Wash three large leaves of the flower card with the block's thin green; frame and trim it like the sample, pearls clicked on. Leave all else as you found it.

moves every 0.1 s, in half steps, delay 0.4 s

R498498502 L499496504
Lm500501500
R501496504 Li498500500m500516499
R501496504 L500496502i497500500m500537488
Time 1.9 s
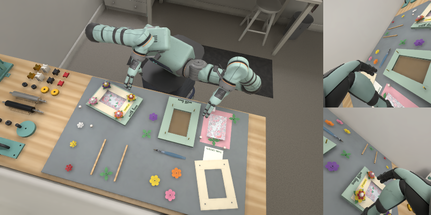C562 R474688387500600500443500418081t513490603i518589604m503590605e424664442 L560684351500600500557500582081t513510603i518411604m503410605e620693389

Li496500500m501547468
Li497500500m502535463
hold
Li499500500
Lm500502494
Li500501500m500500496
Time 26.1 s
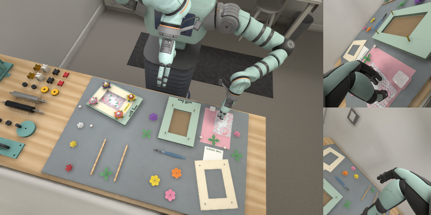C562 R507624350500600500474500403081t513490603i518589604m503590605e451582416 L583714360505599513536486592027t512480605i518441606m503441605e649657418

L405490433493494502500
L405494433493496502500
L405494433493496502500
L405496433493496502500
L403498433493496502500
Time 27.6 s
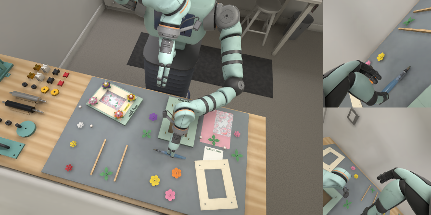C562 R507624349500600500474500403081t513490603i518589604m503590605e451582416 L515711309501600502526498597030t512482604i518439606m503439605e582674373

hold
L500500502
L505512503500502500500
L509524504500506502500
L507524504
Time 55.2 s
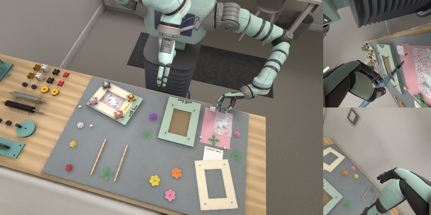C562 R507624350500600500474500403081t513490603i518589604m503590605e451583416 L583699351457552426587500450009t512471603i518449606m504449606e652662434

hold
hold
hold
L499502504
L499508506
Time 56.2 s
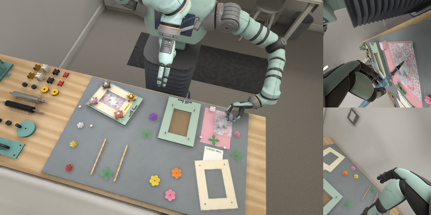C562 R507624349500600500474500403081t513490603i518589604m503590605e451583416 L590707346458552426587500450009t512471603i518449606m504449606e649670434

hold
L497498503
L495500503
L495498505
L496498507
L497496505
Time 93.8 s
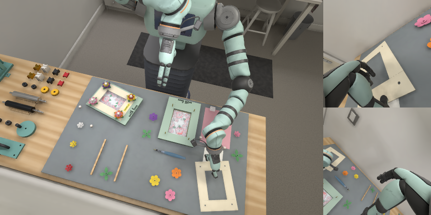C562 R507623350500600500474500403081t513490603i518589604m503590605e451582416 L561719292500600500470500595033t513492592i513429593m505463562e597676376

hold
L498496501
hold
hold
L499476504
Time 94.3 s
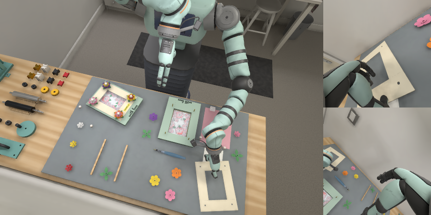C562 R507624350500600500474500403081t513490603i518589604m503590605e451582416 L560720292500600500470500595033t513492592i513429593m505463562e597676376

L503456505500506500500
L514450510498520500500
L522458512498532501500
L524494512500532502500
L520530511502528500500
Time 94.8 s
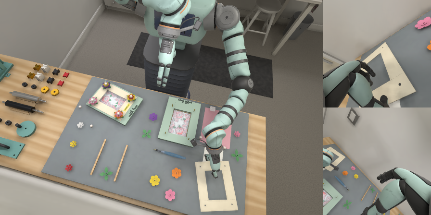C562 R507624349500600500474500403081t513490603i518589604m503590605e451582416 L561715292500600500472500596033t513492592i513429593m505463562e598675376

L511540507500516500500
L501532502
L499516504500500500500
L497502503
hold
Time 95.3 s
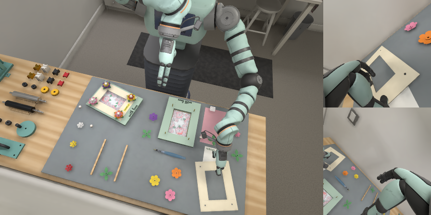C562 R507624350500600500474500403081t513490603i518589604m503590605e451582416 L566717294500600500497500600033t513492592i513429593m505463562e607675380

hold
hold
hold
L500512502500502500500
L501526502500502498500
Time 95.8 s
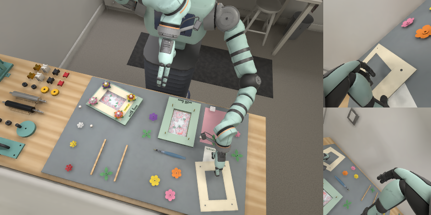C562 R507624350500600500474500403081t513490603i518589604m503590605e451582416 L566719294500600500497500600033t513492592i513429593m505463562e607676380

L501524504
L499516504
hold
hold
hold
L500500502t501495499i501505499
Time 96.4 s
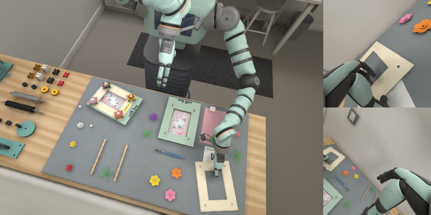C562 R507624349500600500474500403081t513490603i518589604m503590605e451582416 L566725294500600500498500600033t513492592i513429593m505463562e606678381

hold
hold
Lt500496500i500505500
Lt500495500i500505500
Li500505500
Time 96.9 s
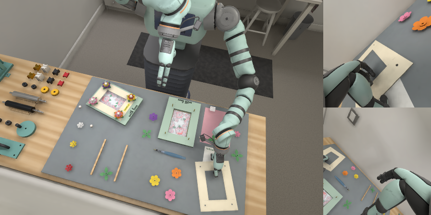C562 R507624350500600500474500403081t513490603i518589604m503590605e451582416 L566725294500600500497500600028t513489591i513432592m505463562e606678381

Lt500501500i500501500
Lt500498499i501504499m500500499
Lm500500497
Lt500496499
L497496503i500504499m500500497
L497494503m500500498
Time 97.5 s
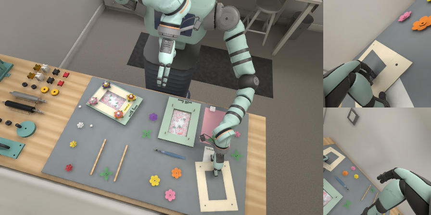C562 R507624350500600500474500403081t513490603i518589604m503590605e451582416 L566725294500600500497500600024t513486591i513436591m505463562e606678381

L500492502m500500498
L500488502i501505499
L499482504t501495499i501506499m500500498
L499472504
L500450502t501493499i501507498m500500498e509478490
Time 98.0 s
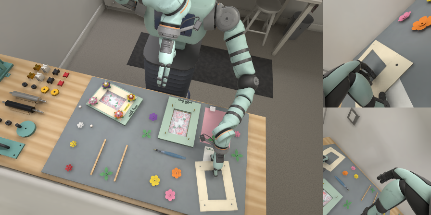C562 R507624349500600500474500403081t513490603i518589604m503590605e451582416 L566725294500600500497500600023t513486591i513437591m505463558e606678381

L496428507
L484424533500504500500t500493498i501507498m500499498
L468434564500508500500t500494499i501505499
L457460588500510500500t500503501i500500502m500500507
L469484566502508500500t500500501i500502502m500501508
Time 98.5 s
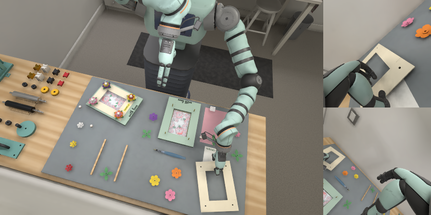C562 R507624349500600500474500403081t513490603i518589604m503590605e451583416 L566715295500600500497500600015t514481590i515443590m505463556e609674380

L487496526t500499501i500503502
Li500504500
L498500501500500500500t500496500i500505500
Lt500496500i500505500
L499496504t500496500i500505500
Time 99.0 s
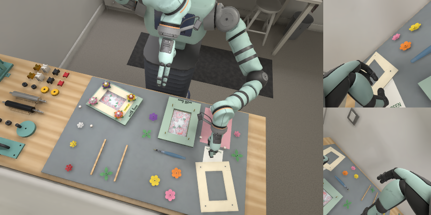C562 R507623350500600500474500403081t513490603i518589604m503590605e451583416 L559706310500600500504500600009t514478590i515447592m505464562e614674383

Li501505500
Lt501497500i501505500
Lt500497500
L500498494500494500500t500503500i499491500
L501500469500482500500t499509501i498485500
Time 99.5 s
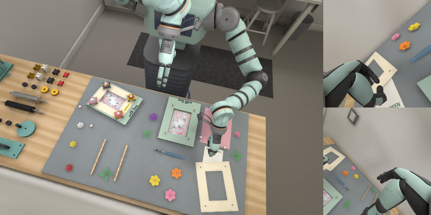C562 R507624350500600500474500403081t513490603i518589604m503590605e451582416 L559706310500600500504500600001t514472591i516454592m506464562e615674383

L503510445500468500500t499514500i497481499
L506530427500456500500t498517501i497481500
L505546431498458500500t499511501i498486501
L503550464499474498500t499508501
L502540490
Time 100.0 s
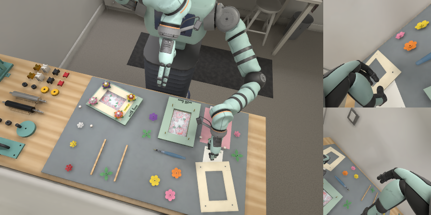C562 R507624350500600500474500403081t513490603i518589604m503590605e451583416 L560708303500600501490499600013t514479591i514443592m505463562e609674380

L500518500
L499502504
L499496504498500500500
hold
L500486502500502500500
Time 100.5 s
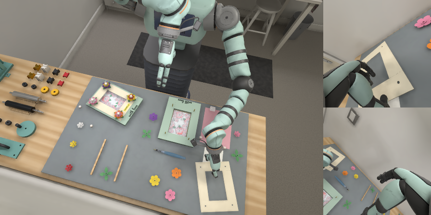C562 R507624349500600500474500403081t513490603i518589604m503590605e451582416 L560719293500600501470499595032t513491592i512429593m505463562e597676376

L503458503500506500500
L513448505498518500500
L527474509498538501500
L531506510500542502500
L519534507500526500500
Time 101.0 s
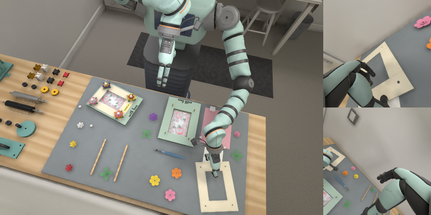C562 R507624349500600500474500403081t513490603i518589604m503590605e451583416 L561716293500600500472500596033t513492592i512429593m505463562e599675376

R498498501 L505540503
L498522501
hold
L499496504
hold
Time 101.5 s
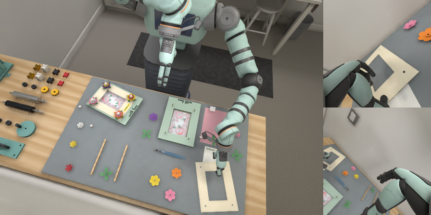C562 R507624350500600500474500403081t513490603i518589604m503590605e451583416 L567719294500600499497501600033t513492592i512429593m505463562e607675380

hold
hold
hold
L499496504
hold
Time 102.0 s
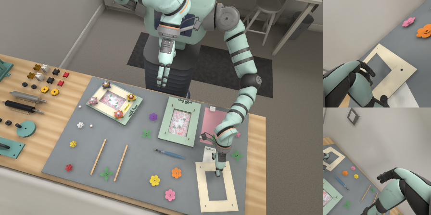C562 R507624350500600500474500403081t513490603i518589604m503590605e451583416 L566719294500600499497501600033t513492592i512429593m505463562e607675380

hold
L500510502502502500500
L498524501
L497524503
L499516504
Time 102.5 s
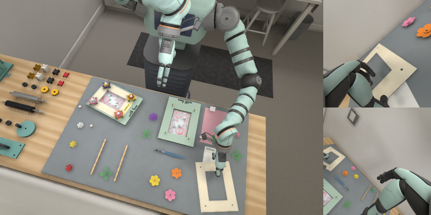C562 R507624349500600500474500403081t513490603i518589604m503590605e451583416 L567719294500600499497501600033t513492592i512429593m505463562e608676380

L500506502
hold
hold
Lt500501500
Lt500498499i500503499
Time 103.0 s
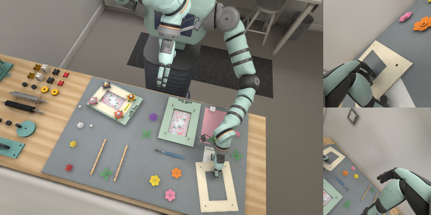C562 R507624349500600500474500403081t513490603i518589604m503590605e451583416 L566725294500600500498500600033t513492592i512429593m505463562e606677380

Lt501495499i501505499
L500500502
Li500504500
L497498503t500496499i500505500
Lt500495499i500505500
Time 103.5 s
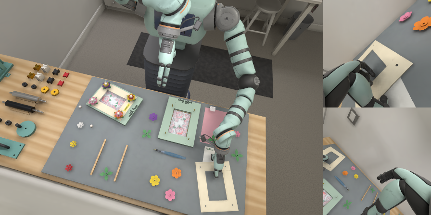C562 R507624349500600500474500403081t513490603i518589604m503590605e451583416 L567725294500600500498500600030t513490591i513432592m505463562e606677380

Li500505500
Lt499500500i500502500
Lt500498500i501504499m500500498
Lm500500497
Lt501496499i501504499
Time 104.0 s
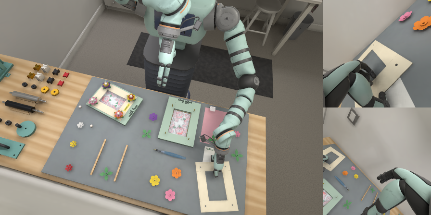C562 R507624350500600500474500403081t513490603i518589604m503590605e451583416 L566725294500600500498500600023t513486591i513436592m505463562e606677380

L500496502m500500497
L500494502
L500492502
L499488504
L499482504t500495499i500506499m500500499
L499472504
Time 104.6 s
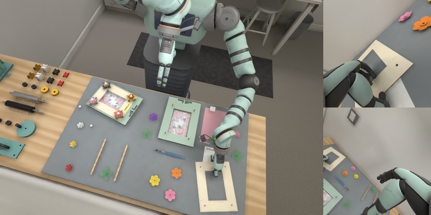C562 R507624349500600500474500403081t513490603i518589604m503590605e451583416 L566725294500600500498500600023t514486591i514437591m506463559e606677380

L498448501t500494499i501508498m500500498
L496426507t500493499i501508497m500500498e513470489
L483424535500504500500t500492498i501509496m500500498
L468436564500508500500
L457460590500510500500t500491498m500499498
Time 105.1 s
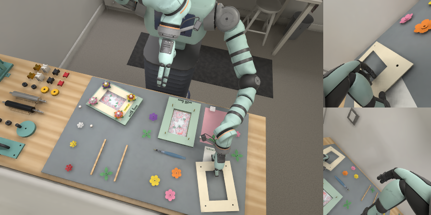C562 R507624349500600500474500403081t513490603i518589604m503590605e451583416 L567721294500600500498500600023t514486591i513437592m506463557e607675380

L451484605500512500500
L446494610502514500500
L445498612502514500500
L445500612502514500500
L445498612502514500500
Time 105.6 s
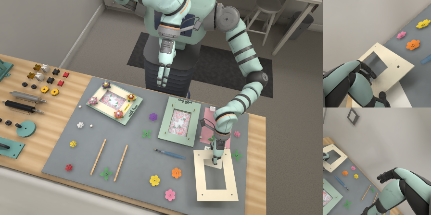C562 R507624349500600500474500403081t513490603i518589604m503590605e451583416 L559706309500600499504501600023t514486591i513437592m506463554e616674384

L445498612502512500500
L446500610502512499500
L447502604502514499500
L454506592502512500500
L470520561
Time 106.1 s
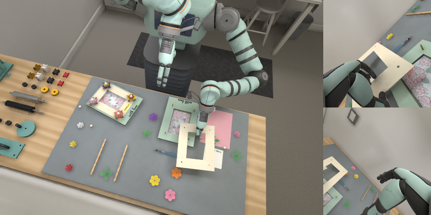C562 R507624349500600500474500403081t513490603i518589604m503590605e451583416 L545706339500600499517501599024t514486591i513437592m506462553e617679388

L484528529500504500500
L495520513
hold
hold
L498496501
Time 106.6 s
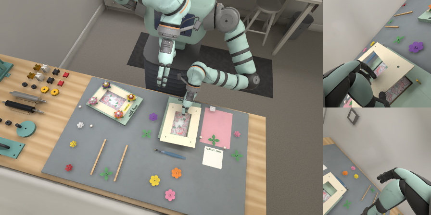C562 R507624350500600500474500403081t513490603i518589604m503590605e451583416 L534709361500600500525500597024t513486591i513437592m506462553e612686390

L497496503
L501500513502500507500
L507504522503500513500
L510504527502500515500
L508506527500500515500
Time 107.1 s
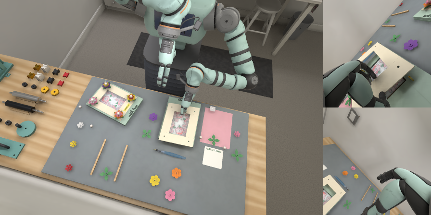C562 R507624349500600500474500403081t513490603i518589604m503590605e451583416 L534711362500600500526500597024t513486591i513437592m506462553e612687391

L504508517500500510500
L502508509501500504500
L499504504
hold
hold
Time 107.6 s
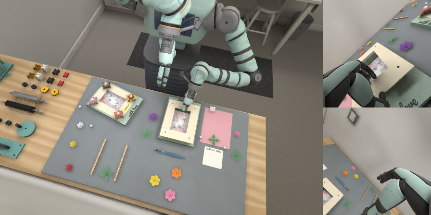C562 R507624350500600500474500403081t513490603i518589604m503590605e451583416 L535714367488599502526502597024t513486591i513437592m506462553e619688398

hold
L499498504
L499498504498498500500
L499498504
hold
L500500502
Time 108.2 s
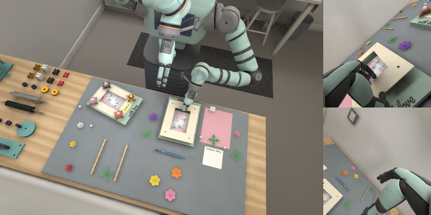C562 R507624349500600500474500403081t513490603i518589604m503590605e451583416 L535715367487599502526501597024t513486591i513437592m506462553e620688398

L500502502
L500502502
L500502502
L500504502
L498502501
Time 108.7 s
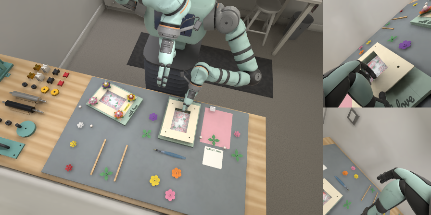C562 R507624349500600500474500403081t513490603i518589604m503590605e451583416 L535715368487599502525502597024t513486591i513437592m506462553e619689399

L498500501
hold
hold
L499496504
hold
